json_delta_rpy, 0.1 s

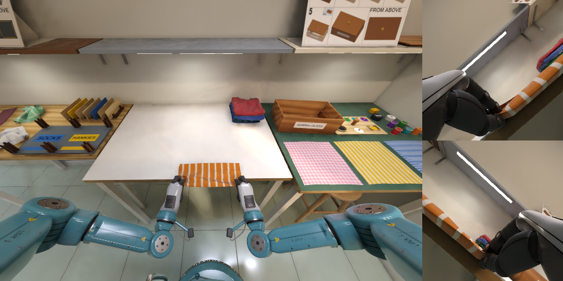R 449 -113 792, 82 7 -57, 57 5 82, 0, tips 16 38 125, 22 48 125, 5 46 125. L 448 120 792, 82 -7 -58, -57 5 -82, 0, tips 15 -38 125, 21 -49 125, 2 -47 125. Base. Head 0 46. Camera 159 0 1337, 70 0 -72, 0 -100 0

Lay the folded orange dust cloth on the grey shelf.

{"right": {"position": {"x": 0.9, "y": 0.0, "z": 2.9}, "rotation": {"roll": 0.0, "pitch": 0.5, "yaw": 0.0}}, "left": {"position": {"x": 0.9, "y": -0.1, "z": 2.5}, "rotation": {"roll": 0.0, "pitch": 0.2, "yaw": 0.0}}}
